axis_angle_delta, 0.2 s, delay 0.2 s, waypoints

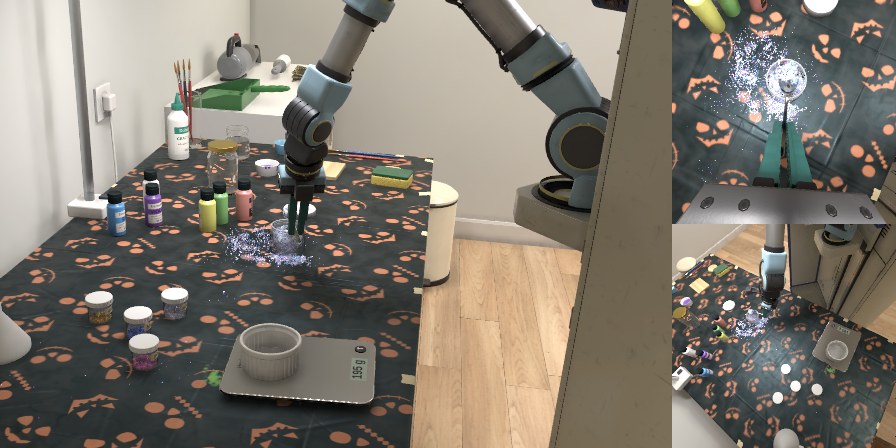R 427 -548 80, -13 -30 -95, -91 43 -1, 7. Camera 1222 587 663, -57 -73 -38, -80 60 5

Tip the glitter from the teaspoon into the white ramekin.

position: 0.2 0.3 0.6; rotation: 0.88 0.27 -0.39 0.1; gripper: 0.0
